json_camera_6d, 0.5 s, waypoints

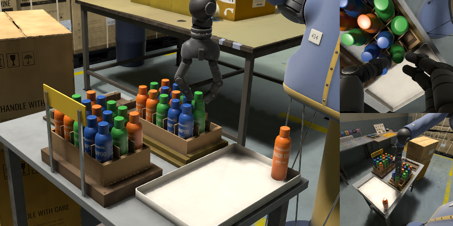R 85 -55 1389, -2 92 40, 100 3 -1, 30, tips 0 -26 176, 15 28 178, -15 25 177. Base. Camera 706, 3 -91 -40
{"arm": {"position": [0.085, -0.055, 1.389], "rotation": [0.025, -0.398, 0.917, 0.999, 0.029, -0.015], "gripper": 0.030, "thumb": [0.000, -0.026, 0.176], "index": [0.015, 0.028, 0.178], "middle": [-0.015, 0.025, 0.177]}, "base": [0.000, 0.000, 0.000]}

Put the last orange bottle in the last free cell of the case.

{"arm": {"position": [0.247, -0.021, 1.292], "rotation": [-0.270, -0.394, 0.878, 0.962, -0.084, 0.258], "gripper": 0.030, "thumb": [0.000, -0.027, 0.176], "index": [0.015, 0.025, 0.178], "middle": [-0.015, 0.026, 0.177]}, "base": [0.000, 0.000, 0.000]}
